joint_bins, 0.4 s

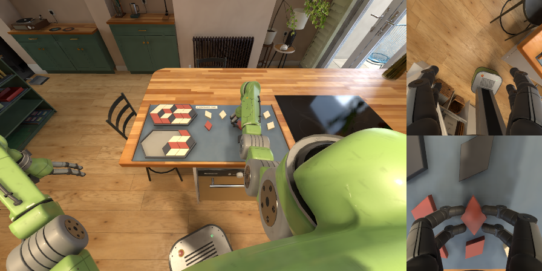R joints 32 36 15 53 133 130 35, 556 -488 24, 0 1 -100, 39 92 1, 26, tips 19 -22 131, 18 20 131, -18 20 131, -18 -22 131. L joints 23 0 83 33 67 -156 151, 508 380 154, 0 0 -100, 29 -96 0, 126, tips 18 74 147, 18 -74 147, -18 -74 147, -18 74 147. Torso joints 801. Base. Head -25 53. Camera 103 -32 710, 55 -25 -80, -42 -91 0

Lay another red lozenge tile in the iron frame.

111 113 153 136 103 161 97 22 128 130 127 128 127 127 128 126 127 128 130 127 128 128 127 128 128 128 128 255 128 128 128 128 128 128 128 128 128 128 128 128 128 128 128 128 128 128
